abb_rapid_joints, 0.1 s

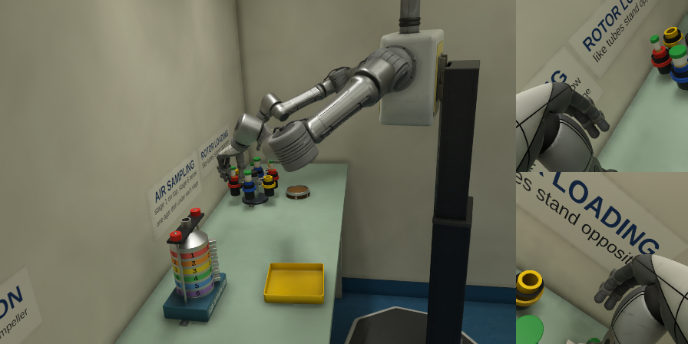R joints 57 44 -73 83 41 -48 55, 771 -191 1015, 1 0 -100, 98 21 1, 50, tips 13 18 134, 26 83 135, 7 84 135, -11 44 71. L joints 32 64 -52 120 34 -58 51, 600 277 1052, 0 0 -100, -96 28 0, 49, tips 13 -18 134, 25 -83 135, 7 -84 136, -11 -43 71. Torso joints 925. Base. Camera -153 1537 1589, 43 -84 -33, -90 -44 -8
T_ROB_R: MoveAbsJ [57.3,43.8,-72.9,83.3,40.7,-47.7,54.7], vmax, fine, tool0;
T_ROB_R: g_MoveTo 49.5;
T_ROB_R: Set_thumb [13.2,17.8,133.8];
T_ROB_R: Set_index [26.0,83.5,135.3];
T_ROB_R: Set_middle [7.2,83.6,135.1];
T_ROB_R: Set_ring [-10.9,43.9,70.9];
T_ROB_L: MoveAbsJ [31.7,64.0,-52.0,120.1,34.5,-57.5,51.2], vmax, fine, tool0;
T_ROB_L: g_MoveTo 49.3;
T_ROB_L: Set_thumb [13.2,-18.1,134.4];
T_ROB_L: Set_index [25.2,-83.4,135.5];
T_ROB_L: Set_middle [6.7,-83.9,135.6];
T_ROB_L: Set_ring [-10.6,-43.3,71.1];
Set_torso [924.8];
Set_base [0.0,0.0,0.0];

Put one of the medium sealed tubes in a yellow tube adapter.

T_ROB_R: MoveAbsJ [55.9,43.1,-73.4,76.2,43.0,-41.8,49.6], vmax, fine, tool0;
T_ROB_R: g_MoveTo 49.6;
T_ROB_R: Set_thumb [12.7,17.9,133.8];
T_ROB_R: Set_index [26.0,83.6,135.3];
T_ROB_R: Set_middle [7.1,83.6,135.0];
T_ROB_R: Set_ring [-10.9,43.7,70.3];
T_ROB_L: MoveAbsJ [31.7,63.9,-52.1,120.0,34.5,-57.5,51.2], vmax, fine, tool0;
T_ROB_L: g_MoveTo 49.1;
T_ROB_L: Set_thumb [13.4,-18.2,134.4];
T_ROB_L: Set_index [25.2,-83.6,135.5];
T_ROB_L: Set_middle [6.6,-83.9,135.6];
T_ROB_L: Set_ring [-10.6,-43.0,71.1];
